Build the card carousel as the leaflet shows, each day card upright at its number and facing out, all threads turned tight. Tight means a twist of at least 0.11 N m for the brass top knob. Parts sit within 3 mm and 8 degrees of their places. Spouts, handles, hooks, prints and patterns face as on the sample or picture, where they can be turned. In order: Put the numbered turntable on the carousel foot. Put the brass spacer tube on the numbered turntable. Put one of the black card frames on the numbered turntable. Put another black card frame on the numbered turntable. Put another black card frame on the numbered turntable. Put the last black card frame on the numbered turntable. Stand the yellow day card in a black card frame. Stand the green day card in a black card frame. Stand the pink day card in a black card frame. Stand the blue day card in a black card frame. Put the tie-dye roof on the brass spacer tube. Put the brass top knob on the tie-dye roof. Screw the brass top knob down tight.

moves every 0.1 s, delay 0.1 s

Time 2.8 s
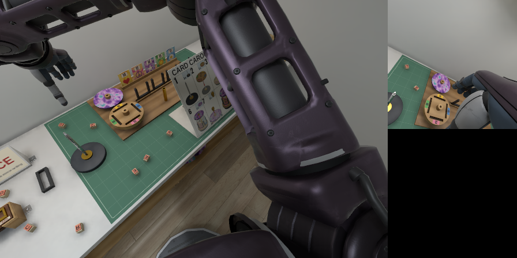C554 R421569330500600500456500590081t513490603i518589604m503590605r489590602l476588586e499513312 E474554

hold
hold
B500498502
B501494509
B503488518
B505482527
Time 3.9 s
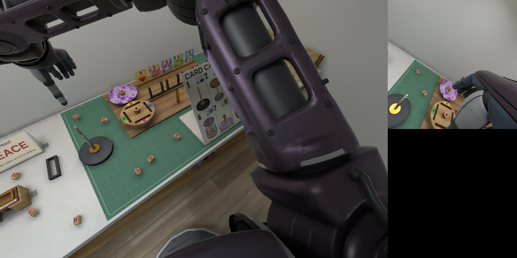C554 R421569330500600500456500590081t513490603i518589604m503590605r489590602l476588586e500513312 E474554

B513453572
B515449577
B516447581
B516445585
B517444587
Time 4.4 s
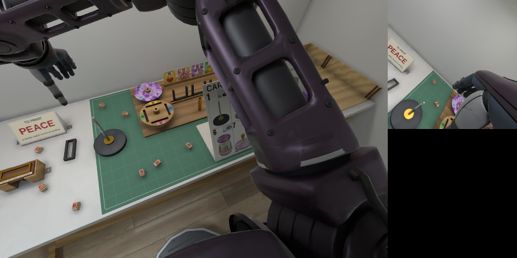C554 R421569330500600500456500590081t513490603i518589604m503590605r489590602l476588586e499513311 E474554

B517444587
B517443587
B516444585
B516445585
B516447582
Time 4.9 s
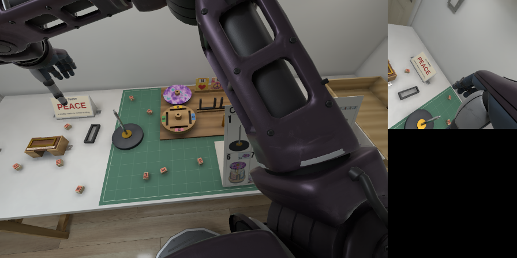C554 R421569330500600500456500590081t513490603i518589604m503590605r489590602l476588586e499513311 E474554

B515449578
B513453572
B512456568
B511461560
B510465553
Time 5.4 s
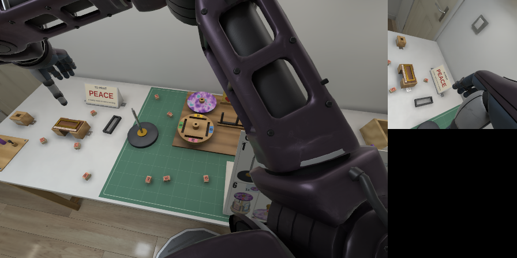C554 R421569330500600500456500590081t513490603i518589604m503590605r489590602l476588586e499513311 E474554

B508470546
B506475538
B504481528
B503487519
B502493511
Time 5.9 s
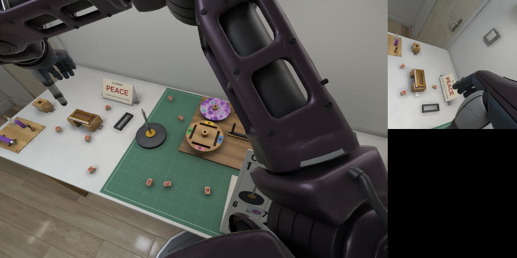C554 R421569330500600500456500590081t513490603i518589604m503590605r489590602l476588586e499513311 E474554

hold
hold
hold
hold
hold
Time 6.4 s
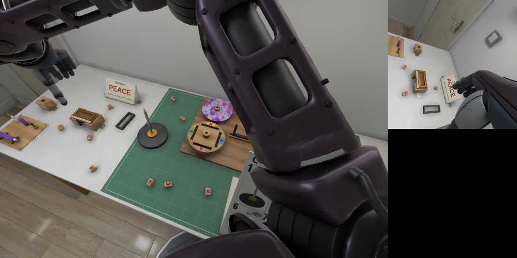C554 R421569330500600500456500590081t513490603i518589604m503590605r489590602l476588586e499513312 E474554

hold
hold
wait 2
Ri501500500r500491501l500498501
Rm501500500r500464495l502480506
Ri502500500m502500500r502446473l505455497
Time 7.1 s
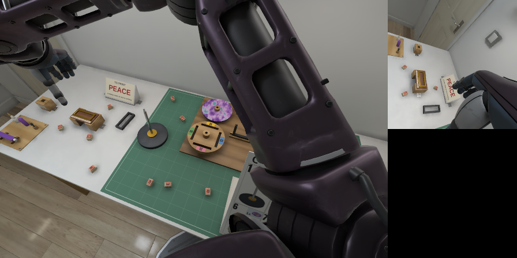C554 R421569330500600500456500590081t513490603i518589604m503590605r489584603l476586587e499513312 E474554

Rr502457456l506449473
Rl503468461
Rl502489471
Rl501499488
Rt500501500i500499500m500499500r500500496l501500495
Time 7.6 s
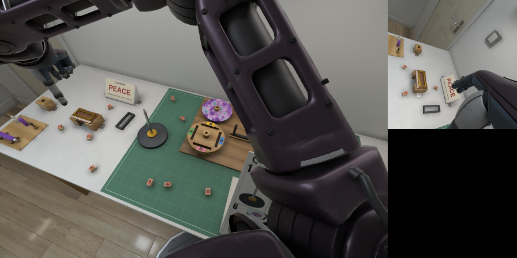C554 R421569330500600500456500590081t513489603i520589604m505590605r491533559l482532554e499513312 E474554

R502498500500499500500t500512501i500485501m500488500l500501496
R506496501499498501500t500512501
R515501504497494502500t500514501i500487500m500488500
R526510509496489503500t500510500i500496500m500489500
R536518513494484504500t500506500i500496500m500495500
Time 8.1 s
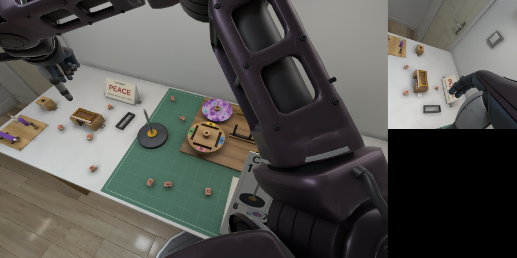C554 R427570332498600497449502586056t513505605i520573605m505574605r491533556l482533550e507514317 E474554

R542523515493482505500t500504500i500497500m500495500e558519526
R545526514492481505500t500506500i500496500m500498500r500500499
R546528513492481505500t501515499i500493500m500493499r500500498l500500498
R547529513492481505500t500506500i500497500m500497500r500500499l501500500
R547531513493482505500t500496500i500502500m500501500
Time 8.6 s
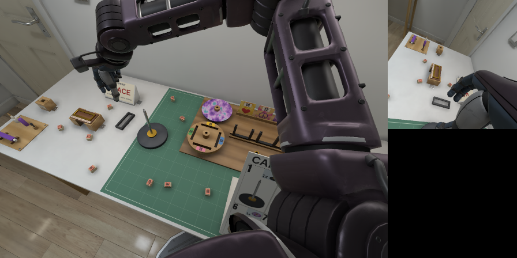C554 R446581338493598484427506568038t513516604i520566605m505567605r491533555l482533549e530523326 E474554

R547532512493482504500r500501501l500500501
R547533511493482504500m500502500e545537499
R547534510494482504500e542535495
R547536509494482504500
R547536508495482504500
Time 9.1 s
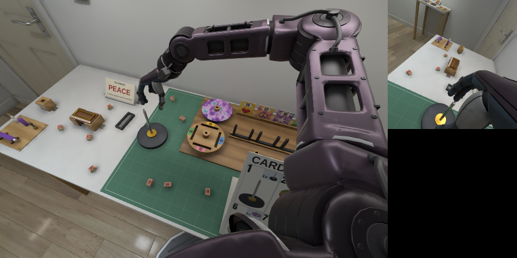C554 R469597344492595470410506542047t513510605i520570605m505570605r491534556l482533550e554541327 E474554

R547537507495482503500
R545537506495483503500
R544538505495484503500
R544539504496485502500
R545540504496485502500e504520495
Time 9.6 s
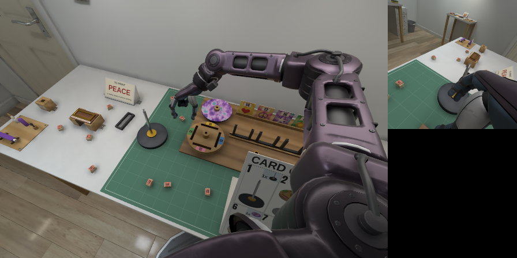C554 R492616347496591460401503515047t513510605i520570605m505570605r491534556l482533550e565558323 E474554

R542538503497486502500
R536534502497488502500
R525529501498491501500
R512523500
R503515499
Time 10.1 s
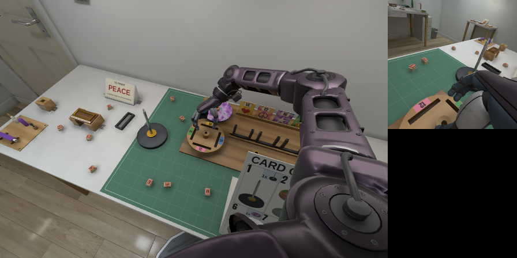C554 R509633349501589454400499496047t513510605i520570605m505570605r491534556l482533550e565567322 E474554

R499507499
hold
hold
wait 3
R499498498
hold
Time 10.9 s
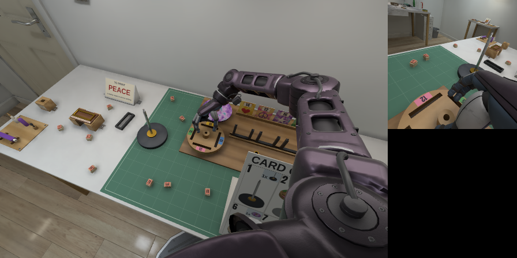C554 R510636349502589455400500496047t513510605i520570605m505570605r491534556l482533550e564570322 E474554

hold
hold
R500507500t500506500i500495500m500495500
R500514500
R500519500i500495500m500495500
R500518499t500504500i500495500m500495500
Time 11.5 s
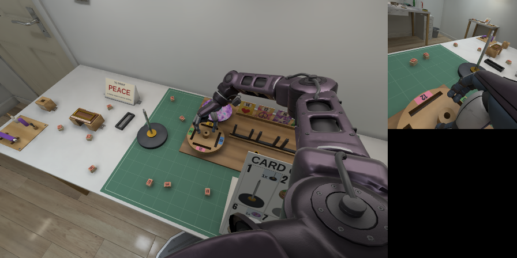C554 R510638349502589455400500496040t513513605i520566605m505566605r491534556l482533550e563571322 E474554

R500511499t500504500i500495500m500495500
Rt500504500i500495500m500495500
Rt500504500i500495500m500495500
Rt500504500i500495500m500495500
Rt500504500i500495500m500495500
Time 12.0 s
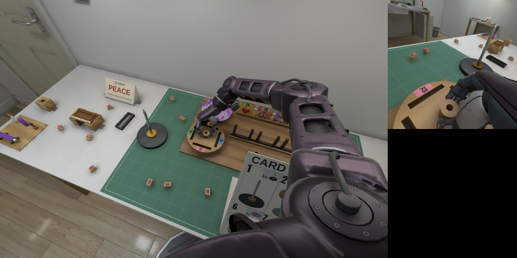C554 R510643349502589455400500495027t513519605i520559605m505559605r491534556l482533550e561574322 E474554

Rt500505500i500495500m500499500
Rt500501500i500499500m500499500
Rt500511497i499495498m500495498r500500499l501500499
Rt501521493i499491497m500489496r500500497l501500498
Rt502527489i498487495m499486494
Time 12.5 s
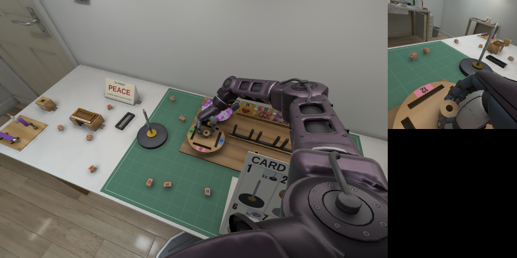C554 R510643349502589455400500496022t513521605i520555606m505556606r491534555l482533550e561574322 E474554

Rt503526490l500500498
R499495499i498487496m499485494r500500498l500500498
R499487499r500500498
R499475499r500500498l501500498e508484502
R497464500
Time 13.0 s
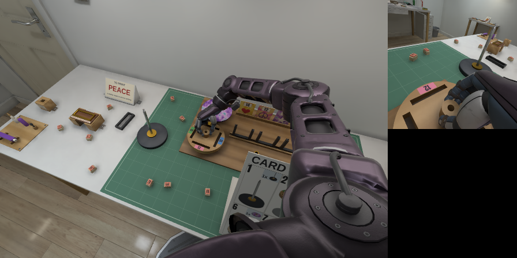C554 R510641349502589455400500496018t514524604i520553605m504555605r492534552l482533547e562573322 E474554

R491457501500504500500r500500498l500501498
R479453503499509501500
R468454505498514502500
R461458507498517502500t501525490m501486494r500501498l500501498
R456463507499519501500e496483504
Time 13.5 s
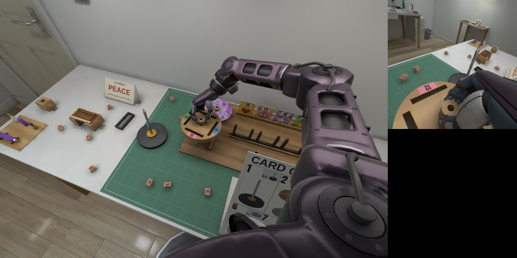C554 R502622351496589454400499506018t514523604i520553605m504555605r492534549l482534544e566563322 E474554

R453466506499520501500e492482506
R451469505499520501500e488482507
R449472504500520500500r500501499e483484508
R447477503500520499500e477480510
R445481502501519499500e469477511
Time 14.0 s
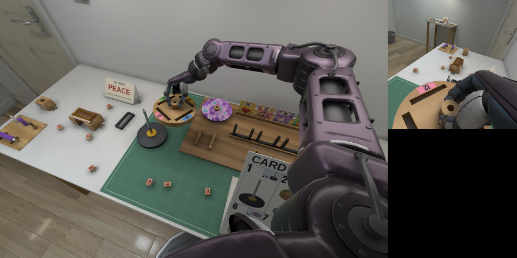C554 R479605354480588456408498538018t514523604i520553605m505555605r492535548l482535543e561555325 E474554

R447486501501518499500
R454491500501515498500
R466499499501511498500
R482509499501507499500
R493512499
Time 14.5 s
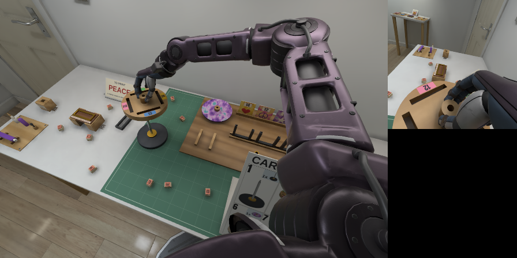C554 R456600355472589464421500561018t514523604i520553605m505555605r492535547l482535543e545545330 E474554

hold
hold
R500499498
hold
hold
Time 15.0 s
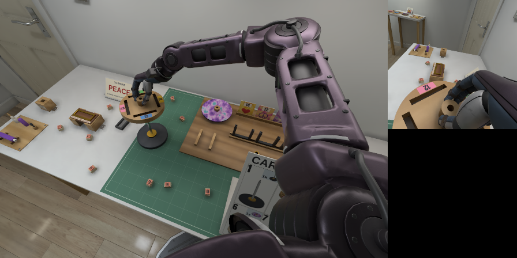C554 R454604355471589465423500564018t514523604i520553605m505555605r492535547l482535543e543546330 E474554

hold
R500499499501499500500
R499500498501498499500
R499500498502497499500
R498500498503496499500
R499500498503496499500
